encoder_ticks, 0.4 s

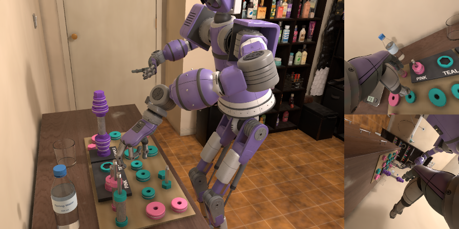R joints -42 56 38 108 -21 59 -14, 328 -352 204, 94 30 -15, -30 95 0, 96, tips 15 -12 123, 21 106 124, 4 106 125, -13 107 122. L joints 112 67 -117 108 44 -54 80, 509 336 141, 0 0 -100, -95 -31 0, 64, tips 15 -7 124, 24 -86 125, 6 -86 125, -10 -40 66. Torso joints 485. Base. Camera 666 1133 677, -30 -85 -42, -95 32 3
1572,2681,2476,3272,1811,2722,1889,96,15,-12,123,21,106,124,4,106,125,-13,107,122,3324,2816,720,3277,2545,1436,2959,64,15,-7,124,24,-86,125,6,-86,125,-10,-40,66,485,0,0,2048

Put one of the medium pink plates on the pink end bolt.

1571,2681,2477,3272,1811,2721,1889,96,15,-12,123,21,106,124,4,106,125,-13,107,122,3252,2937,716,3362,2433,1374,3119,64,15,-7,124,24,-86,125,7,-87,125,-10,-40,66,485,0,0,2048
